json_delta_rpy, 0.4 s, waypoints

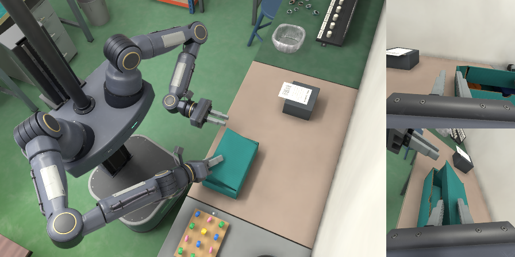R 525 124 105, 24 88 -41, 72 13 68, 28. L 454 275 98, 97 23 -1, 23 -97 4, 20. Base. Camera 851 -248 1179, -38 34 -86, 79 61 -10

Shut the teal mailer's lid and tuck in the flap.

{"right": {"position": {"x": -4.8, "y": -1.2, "z": -6.7}, "rotation": {"roll": -2.2, "pitch": 9.7, "yaw": 0.2}, "grip": 0.49}, "left": {"position": {"x": 0.0, "y": 0.1, "z": -0.1}}, "base": {"forward": 0.0, "left": 0.2, "turn_left": 0.0}}
